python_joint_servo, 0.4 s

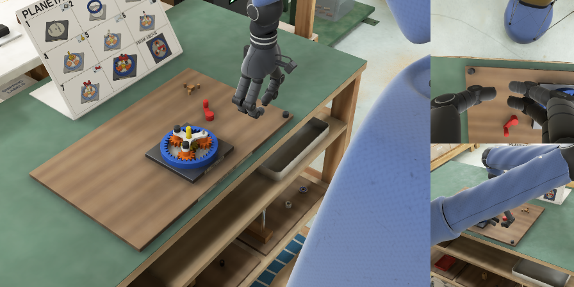R joints 121 46 -118 134 -71 12 79, 557 -218 79, 0 1 -100, -11 99 1, 20, tips 0 -22 159, 15 20 160, -15 20 160. Torso joints 615. Camera -186 630 927, 55 -52 -65, -69 -72 -2
arm.servo_j([2.117, 0.797, -2.064, 2.341, -1.240, 0.210, 1.375])
arm.gripper.move(0.020)
arm.move_thumb(0.000, -0.022, 0.159)
arm.move_index(0.015, 0.020, 0.160)
arm.move_middle(-0.015, 0.020, 0.160)
torso.move(0.615)

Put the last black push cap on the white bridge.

arm.servo_j([2.114, 0.948, -2.144, 2.358, -1.275, 0.130, 1.143])
